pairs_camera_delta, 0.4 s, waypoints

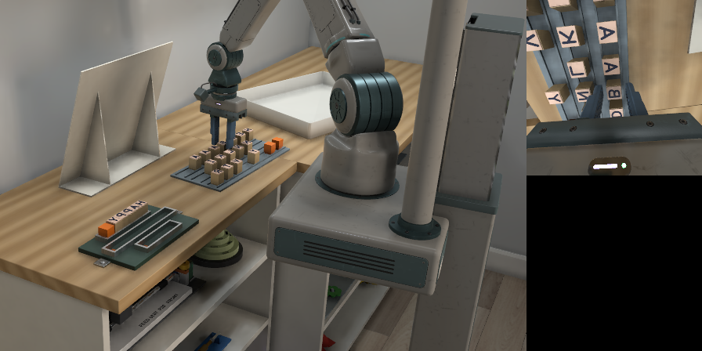R -103 -86 1835, -5 92 40, -85 -24 46, 34. Base. Camera 1505, 5 -91 -40

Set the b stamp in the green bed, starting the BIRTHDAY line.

position x=+0 y=+7 z=+3 rotation rx=+0.1 ry=+0.0 rz=+0.0 grip=-21 | base forward=+0 left=+0 turn_left=+0.0
